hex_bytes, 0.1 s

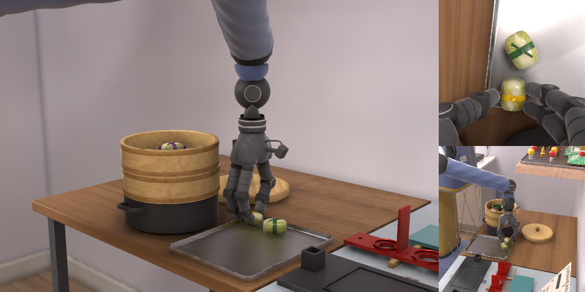R 71 429 1266, 0 100 0, -63 0 -78, 34, tips 0 -29 177, 15 27 178, -15 28 178. Base. Camera 471, 0 22 98, 100 1 0

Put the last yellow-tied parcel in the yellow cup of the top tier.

8057FB80D800800800D5A8008278008007E18008007DF800800800800
